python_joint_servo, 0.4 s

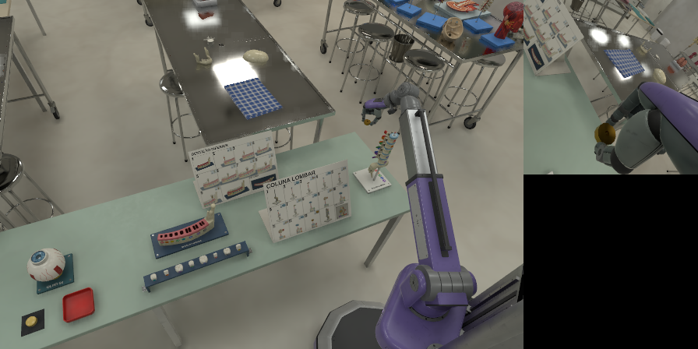R joints 55 109 249 29 -85 -49, 553 -557 394, 0 1 -100, 100 -4 0, 9, tips 15 25 122, 15 64 122, 7 33 70, -8 29 64, -17 31 57. Torso joints 606. Base. Camera 313 700 1390, 34 -55 -76, -83 -56 3
arm.servo_j([0.967, 1.905, 0.249, 0.507, -1.490, -0.855])
arm.gripper.move(0.009)
arm.move_thumb(0.015, 0.025, 0.122)
arm.move_index(0.015, 0.064, 0.122)
arm.move_middle(0.007, 0.033, 0.070)
arm.move_ring(-0.008, 0.029, 0.064)
arm.move_little(-0.017, 0.031, 0.057)
torso.move(0.606)
base.move(0.000, 0.000, 0.000)

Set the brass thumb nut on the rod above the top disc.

arm.gripper.move(0.000)
arm.move_thumb(0.016, 0.035, 0.119)
arm.move_index(0.016, 0.053, 0.120)
arm.move_ring(-0.008, 0.029, 0.063)
base.move(-0.052, -0.059, 0.001)
